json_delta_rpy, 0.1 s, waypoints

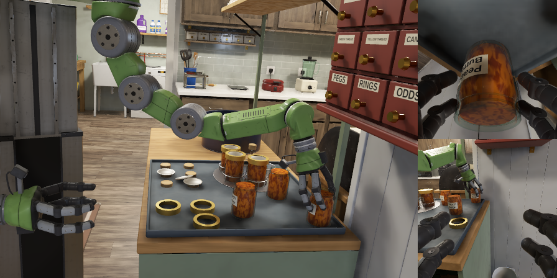R 443 35 145, 32 95 0, 95 -32 0, 81, tips 18 -49 147, 18 48 146, -18 48 146, -18 -49 147. L 561 639 78, 39 15 -91, -36 93 0, 67, tips 19 41 146, 18 -42 147, -18 -41 147, -18 43 147. Base. Camera 1119 -144 485, -79 55 -27, 55 83 7

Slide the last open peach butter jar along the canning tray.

{"right": {"position": {"x": 0.0, "y": -0.1, "z": -0.3}, "rotation": {"roll": -0.6, "pitch": 0.2, "yaw": 0.0}, "grip": 0.65, "thumb": {"thumb_x": 0.0, "thumb_y": -0.3, "thumb_z": 0.0}, "index": {"index_x": 0.0, "index_y": 0.3, "index_z": 0.0}, "middle": {"middle_x": 0.0, "middle_y": -0.3, "middle_z": -0.2}, "ring": {"ring_x": 0.0, "ring_y": 0.5, "ring_z": 0.0}}, "left": {"position": {"x": 0.2, "y": 0.2, "z": 0.9}, "rotation": {"roll": 0.3, "pitch": 0.0, "yaw": -0.7}, "grip": 0.43, "thumb": {"thumb_x": 0.0, "thumb_y": -6.8, "thumb_z": 0.0}, "index": {"index_x": 0.0, "index_y": 7.0, "index_z": 0.0}, "middle": {"middle_x": 0.0, "middle_y": 7.0, "middle_z": 0.0}, "ring": {"ring_x": 0.0, "ring_y": -7.0, "ring_z": 0.0}}, "base": {"forward": 0.3, "left": 0.2, "turn_left": 0.0}}
